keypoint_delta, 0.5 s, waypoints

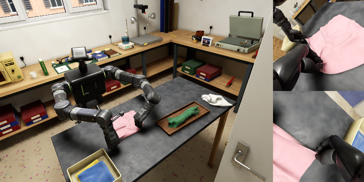R -201 795 674, -25 86 44, 51 50 -70, 0, tips 14 44 123, 22 54 126, 3 54 126, -13 55 122, -28 55 110. L -41 796 806, -4 100 -2, 87 5 49, 0, tips 14 -40 125, 21 -53 127, 2 -49 126, -12 -47 122, -28 -49 109. Base. Camera 823, -4 54 84, 100 8 0

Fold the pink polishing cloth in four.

R499499499485486520514514481t501481501i499515499m501515500r501515500l500516500 L500500500500500500500500500t505462480i498524489m503510495r500500500l500500500 B500500500
